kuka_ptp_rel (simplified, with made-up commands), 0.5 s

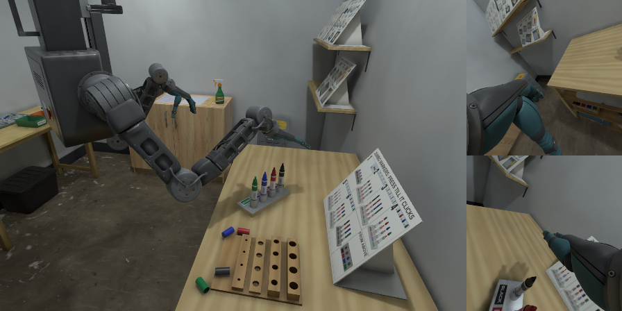R joints 20 23 7 102 10 -82 15, 601 -432 194, 10 -5 -99, 93 -35 11, 29, tips 55 104 74, 27 143 97, 4 153 102, -17 145 97. L joints 20 -7 -27 128 -16 -115 18, 454 70 271, 0 0 -100, -100 0 0, 96, tips 15 12 123, 21 -106 124, 4 -106 125, -13 -107 122. Torso joints 418. Camera -189 -1026 669, 59 67 -44, 76 -65 2

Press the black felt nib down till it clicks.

R: PTP_REL {A1 -1.39, A2 -2.96, A3 -0.97, A4 0.17, A5 -12.28, A6 1.98, A7 10.62}
L: PTP_REL {A1 -0.05, A2 0.07, A3 0.02, A4 0.04, A5 0.03, A6 0.02, A7 -0.01}
